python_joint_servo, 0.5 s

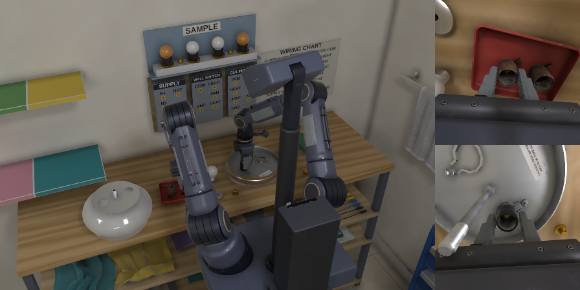R joints -7 45 11 92 -34 55 -43, 500 -98 916, 0 0 -100, -99 16 0, 38. L joints -21 41 -19 100 -12 43 14, 476 168 900, 0 0 -100, 0 100 0, 33. Torso joints 533. Base. Camera -819 460 2042, 77 -26 -58, -34 -94 -3
right.servo_j([-0.129, 0.782, 0.188, 1.600, -0.585, 0.952, -0.756])
right.gripper.move(0.038)
left.servo_j([-0.358, 0.707, -0.337, 1.754, -0.202, 0.750, 0.244])
left.gripper.move(0.033)
torso.move(0.533)
base.move(0.000, 0.000, 0.000)

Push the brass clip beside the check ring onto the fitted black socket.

right.servo_j([-0.129, 0.768, 0.194, 1.600, -0.580, 0.967, -0.766])
right.gripper.move(0.046)
left.servo_j([-0.363, 0.691, -0.337, 1.753, -0.201, 0.769, 0.243])
left.gripper.move(0.046)
